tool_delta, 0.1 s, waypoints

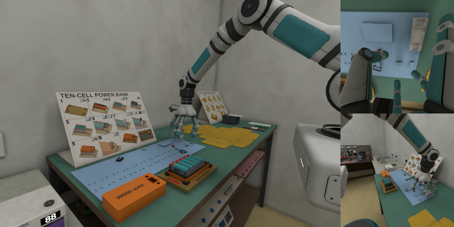R 82 238 828, -2 99 -10, 100 1 -5, 75, tips 0 -45 147, 113 -37 129, 26 37 147, -27 37 146, -112 -36 130. Base. Camera 305, 1 16 99, 100 -3 0

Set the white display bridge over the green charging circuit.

R520495498502498509499t500500500i500500500m500500500r500500500l498500498 B500500500
